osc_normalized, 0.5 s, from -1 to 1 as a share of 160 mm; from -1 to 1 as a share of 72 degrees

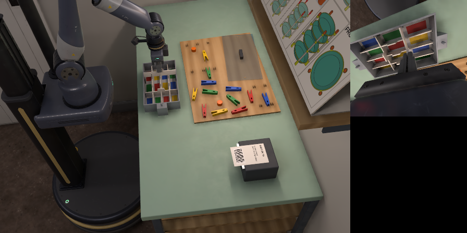R 392 57 919, -2 0 -100, 0 100 0, 2. Base. Camera 458 -1029 1922, -1 63 -77, 99 -8 -8

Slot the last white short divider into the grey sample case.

[-0.012, 0.002, -0.074, 0.002, -0.009, 0.000, 0.99, 0.000, 0.000, 0.000]
